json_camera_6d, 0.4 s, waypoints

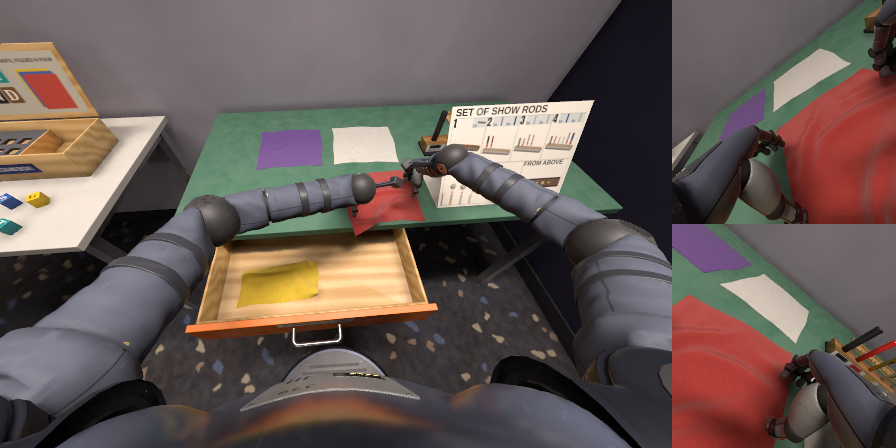R 253 -131 765, -3 57 82, -8 -82 57, 59, tips 15 10 124, 21 84 125, 4 85 125, -12 84 121, -27 85 109. L 47 -80 736, 0 48 88, 23 86 -47, 90, tips 15 5 124, 21 -99 126, 4 -100 125, -12 -100 122, -28 -100 105. Base. Head -3 54. Camera 1382, 0 -58 -81
{"right": {"position": [0.253, -0.131, 0.765], "rotation": [-0.996, 0.050, -0.074, -0.083, -0.820, 0.566], "gripper": 0.059, "thumb": [0.015, 0.010, 0.124], "index": [0.021, 0.084, 0.125], "middle": [0.004, 0.085, 0.125], "ring": [-0.012, 0.084, 0.121], "little": [-0.027, 0.085, 0.109]}, "left": {"position": [0.047, -0.080, 0.736], "rotation": [0.974, -0.199, 0.109, 0.227, 0.856, -0.465], "gripper": 0.090, "thumb": [0.015, 0.005, 0.124], "index": [0.021, -0.099, 0.126], "middle": [0.004, -0.100, 0.125], "ring": [-0.012, -0.100, 0.122], "little": [-0.028, -0.100, 0.105]}, "base": [0.000, 0.000, 0.000], "head": [-0.053, 0.947]}

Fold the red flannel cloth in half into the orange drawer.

{"right": {"position": [0.254, -0.129, 0.766], "rotation": [-0.993, 0.074, -0.093, -0.114, -0.818, 0.565], "gripper": 0.056, "thumb": [0.015, 0.012, 0.124], "index": [0.021, 0.083, 0.125], "middle": [0.004, 0.082, 0.125], "ring": [-0.012, 0.083, 0.121], "little": [-0.027, 0.085, 0.109]}, "left": {"position": [0.051, -0.083, 0.737], "rotation": [0.977, -0.187, 0.100, 0.212, 0.841, -0.497], "gripper": 0.061, "thumb": [0.015, -0.010, 0.124], "index": [0.021, -0.088, 0.125], "middle": [0.004, -0.090, 0.125], "ring": [-0.012, -0.085, 0.122], "little": [-0.027, -0.088, 0.109]}, "base": [0.000, 0.000, 0.000], "head": [-0.053, 0.947]}
